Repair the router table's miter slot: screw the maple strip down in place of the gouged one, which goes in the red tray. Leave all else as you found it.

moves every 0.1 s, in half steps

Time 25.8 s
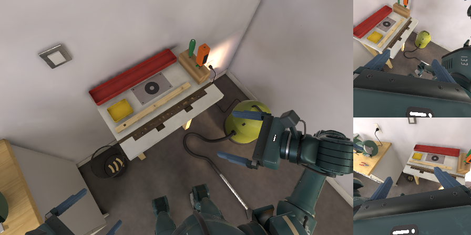C569 R535613287425556535542500591110e626637280 L457626242548561563580498440110e394654183

B562482559
B564482562
B565482563
B565482562
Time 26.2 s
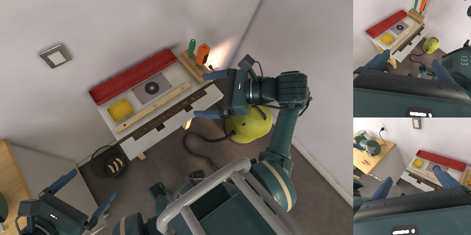C569 R518613316420556520524500597110e609637324 L450626257536561570590498456110e399654186

B561482558
B556483553
B550485548
B541488539
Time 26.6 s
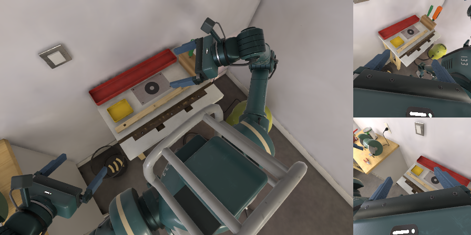C569 R501613337418556508509500600110e588637360 L442626269525562575595498470110e402654191

B532490531
B520493520
B510497510
hold
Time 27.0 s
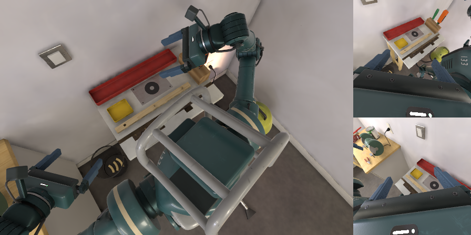C569 R494613343417556503504500600110e578637374 L439626272521562576597498475110e403654193

hold
hold
hold
hold
hold
